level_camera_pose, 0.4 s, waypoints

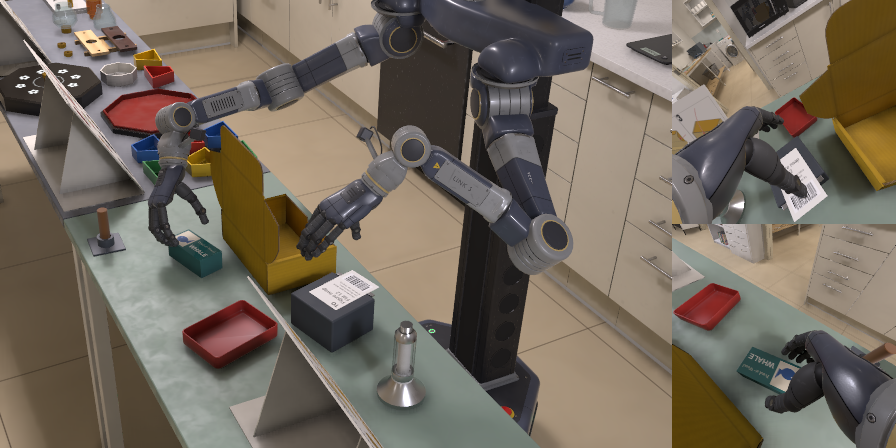R -285 1049 1656, 48 85 -22, -64 17 -75, 71, tips 15 3 125, 21 89 125, 4 90 125, -12 90 122, -27 92 108. L 12 942 1460, -17 98 12, 85 9 51, 96, tips 15 12 123, 21 -106 124, 4 -106 125, -13 -107 122, -28 -104 102. Base. Camera 1118, 1 53 85, 100 -2 0
R429762664548585478436517425071t500500500i500500500m500500500r500500500l500500500 L503736615483598512585509551096t500500500i500500500m500500500r500500500l500500500 B500500500

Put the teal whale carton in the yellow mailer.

R431769661547585477435517426057t500507500i500492500m500492500r500491500l500489501 L503735615483598511586509551096
